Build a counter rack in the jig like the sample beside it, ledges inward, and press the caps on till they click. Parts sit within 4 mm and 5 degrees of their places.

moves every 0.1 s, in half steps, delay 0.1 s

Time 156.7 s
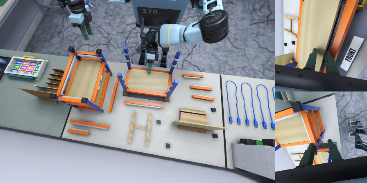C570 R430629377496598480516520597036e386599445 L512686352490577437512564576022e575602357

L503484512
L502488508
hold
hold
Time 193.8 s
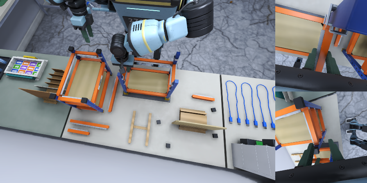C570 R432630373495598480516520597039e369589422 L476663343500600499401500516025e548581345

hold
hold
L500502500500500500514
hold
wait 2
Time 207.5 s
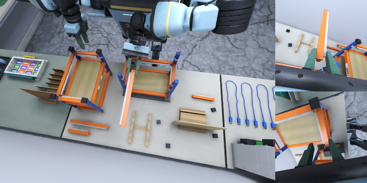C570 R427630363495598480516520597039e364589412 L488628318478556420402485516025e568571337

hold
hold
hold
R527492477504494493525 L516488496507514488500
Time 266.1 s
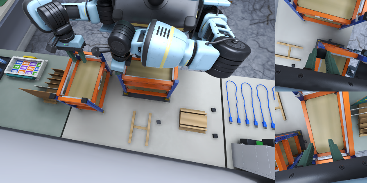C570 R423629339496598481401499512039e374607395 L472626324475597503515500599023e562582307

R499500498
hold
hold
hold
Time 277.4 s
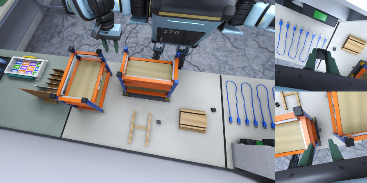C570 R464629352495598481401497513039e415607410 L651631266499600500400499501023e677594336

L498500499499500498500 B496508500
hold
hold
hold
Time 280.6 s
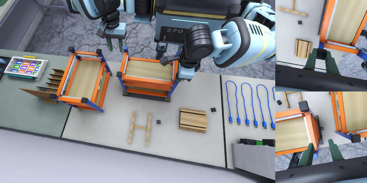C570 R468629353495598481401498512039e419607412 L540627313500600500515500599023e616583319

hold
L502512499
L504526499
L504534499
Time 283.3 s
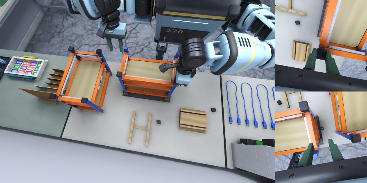C570 R469629353495598481401498512039e419607411 L541639312499600500516500599023e618589317

L500498500500500500514
hold
hold
hold
L506488498500502500500
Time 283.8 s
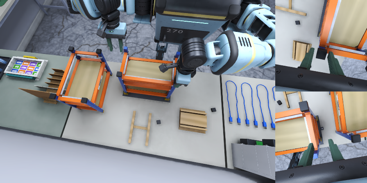C570 R469629353495598481401498512039e419607411 L541638312499600500516500599037e618589317

L515466494500508500500
L540480487500520500500
L572534481500536500500
L594578473500546500500
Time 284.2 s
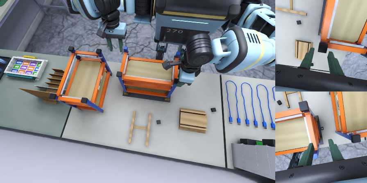C570 R468629354495598481401498512039e419607411 L545634311499600500523500597037e622588317

L602592471500550500500e600552494
L600590472500550500500
L599588474499550498500
L599590474499550498500
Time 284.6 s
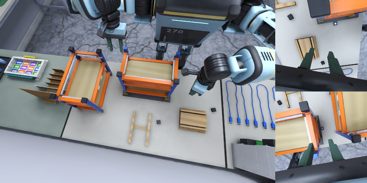C570 R469629353495598481401498512039e419607411 L566652305499600499556501583037e643599315

L598590472500550500500
L600590472500550500500
L600588472499550498500e575540534
L598588472499550498500e570534537
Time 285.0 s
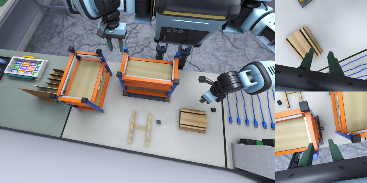C570 R469629353495598481401498512039e419607411 L588672299499600499582501557037e662611320

L598588472500550500500e562534540
L590580474500546500500
L575566478500538500500
L548544487500526500500
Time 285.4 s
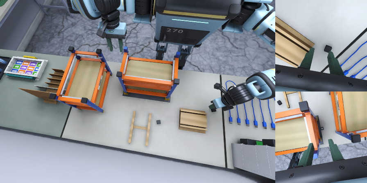C570 R469629353495598481401498512039e419607412 L609690293499600499597501524037e675618328

L519518495
hold
L500500500499500498500
hold
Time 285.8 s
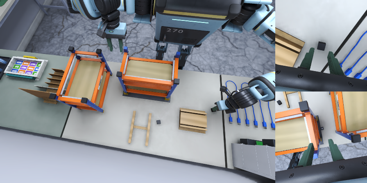C570 R468629353495598481401498512039e419607412 L615696291499600499599501513037e678621331

hold
L498524501
L498546501
L501556502
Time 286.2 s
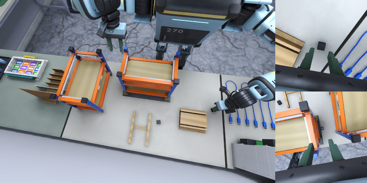C570 R469629353495598481401498512039e419607412 L615698291500600499599500513037e678621330

L501548502
L501528502
L501510502
hold
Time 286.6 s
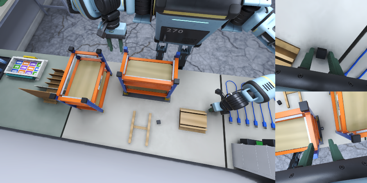C570 R469629353495598481401498512039e419607412 L615708292500600499599500512037e676626330

L500500500
L500498500500498500463
hold
L500500500
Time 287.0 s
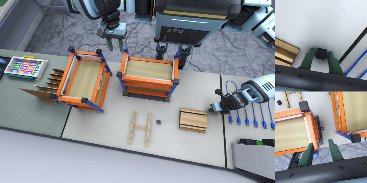C570 R469629353495598481401498512039e419607412 L615708292500600499599500513029e676626330

hold
L500496500
L498468501502504501500
L489438507501510502500e506470500
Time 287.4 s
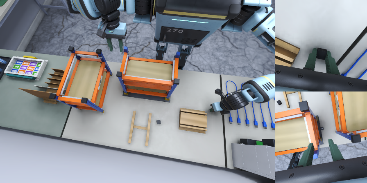C570 R469629353495598481401498512039e419607412 L615707292500600500599500513023e676626330

L466420528500526500500e498460494
L445418550500542500500
L431418560500552500500
L427422562502556499500
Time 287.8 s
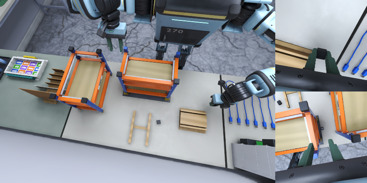C570 R469629353495598481401498512039e419607411 L606690299499600499599501490023e676619329

L427422562502558499500
L426422565500558500500
L428422564500556500500e449456472
L427422562500556500500e441452472
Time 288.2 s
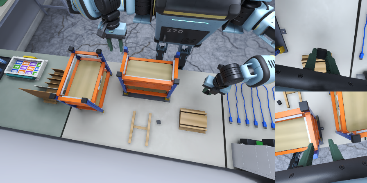C570 R469629353495598481401498512039e419607411 L591673313499600499586500449023e668612324

L426422563502558499500e431452473
L426422563502558501500
L426422563501558502500
L428422564500558500500
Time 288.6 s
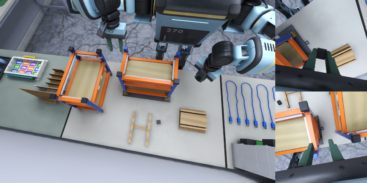C570 R468629353495598481401498512039e419607411 L575656327499600500556501417023e654601318

L428422564500556500500
Re502500499 L426420563501556502500e411450499
L427422562501556502500e412454504
L429424562500556500500e410454511
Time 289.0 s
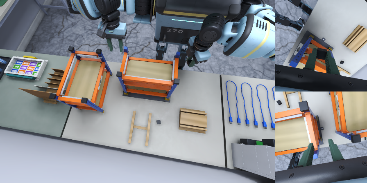C570 R469629353495598481401497512039e419607411 L559638341499600500517500401023e635591316

L441438551500546500500
L456454538500534500500
L478478520501518502500
L493492506
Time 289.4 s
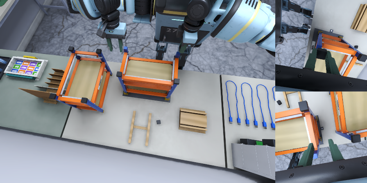C570 R468629354495598481401498512039e419607412 L547626351499600500485500401023e618584319

hold
hold
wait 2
L499502498
hold
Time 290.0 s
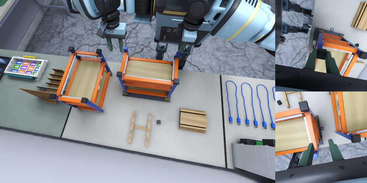C570 R468629353495598481401498512039e419607412 L547626351498600500485500401023e617583319

hold
hold
L501516504499500498500
L502532508499502498500
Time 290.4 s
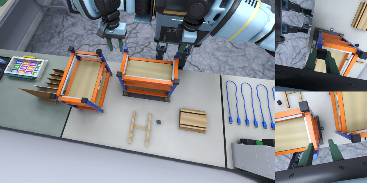C570 R469629353495598481401498512039e419607412 L547626351498600500485500401023e617583319

L502538508
L501534504
L500528500
L500520500
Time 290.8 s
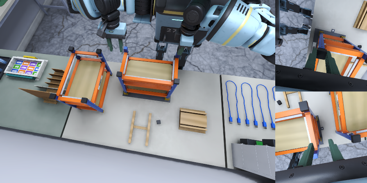C570 R469629353495598481401498512039e419607412 L548634352499600500484500401023e616587318

L500516500
L500512500
L500508500
hold
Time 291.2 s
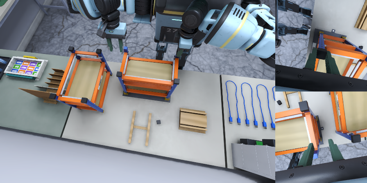C570 R469629353495598481401498512039e419607412 L547637352499600500484500401023e616589317

hold
hold
L500508500e499496502
L500516500
L500520500
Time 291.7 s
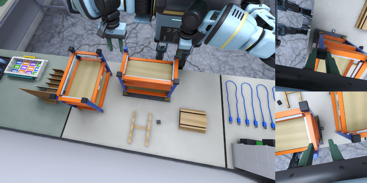C570 R469629353495598481401498512039e419607412 L547638352499600500484500401023e616589317

L500524500
L502526499501500498500
L502530499
hold
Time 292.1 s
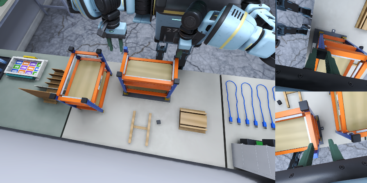C570 R469629354495598481401498512039e419607412 L547639352499600500484500401023e616589317

L502528499
L502522499
L502514499
L502506499
L502500499
L502498499
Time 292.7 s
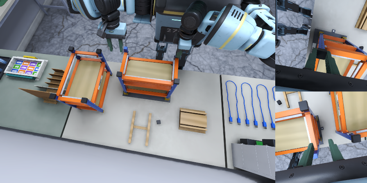C570 R468629353495598481401498512039e419607412 L547639352499600500484500401023e616589317

hold
hold
L500498500500500500511
hold
hold
